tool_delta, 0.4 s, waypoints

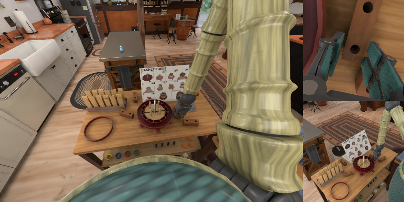R 206 653 488, -1 98 21, 100 0 4, 42. Base. Camera 704, 0 72 69, 100 0 0

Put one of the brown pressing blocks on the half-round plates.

R497500514500501501458 B500500500
